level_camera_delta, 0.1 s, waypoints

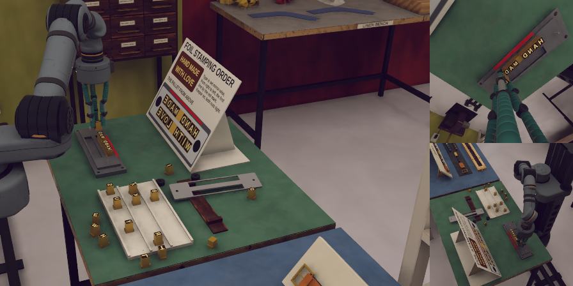R -348 790 1628, 0 100 -2, 39 -2 -92, 21. Base. Camera 853, 1 47 88, 100 -2 0

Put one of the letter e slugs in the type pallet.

R500500504502498500496 B500501500
